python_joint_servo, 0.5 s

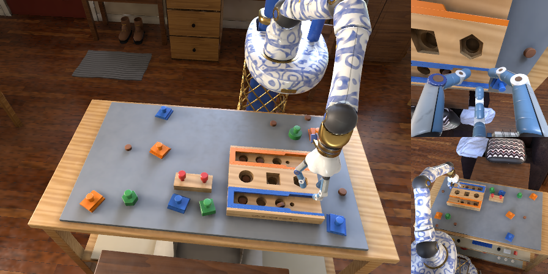R joints -22 55 -26 74 27 48 -76, 667 72 90, 16 0 -99, 38 92 6, 38, tips 0 -27 147, 23 13 147, -23 14 146. Torso joints 538. Base. Camera 1153 -200 843, -65 -6 -76, -10 99 1
arm.servo_j([-0.385, 0.954, -0.451, 1.285, 0.466, 0.840, -1.325])
arm.gripper.move(0.038)
arm.move_thumb(0.000, -0.027, 0.147)
arm.move_index(0.023, 0.013, 0.147)
arm.move_middle(-0.023, 0.014, 0.146)
torso.move(0.538)
base.move(0.000, 0.000, 0.000)

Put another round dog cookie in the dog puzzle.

arm.servo_j([-0.553, 1.032, -0.467, 1.180, 0.464, 0.986, -1.173])
arm.move_index(0.024, 0.013, 0.147)
arm.move_middle(-0.024, 0.014, 0.146)
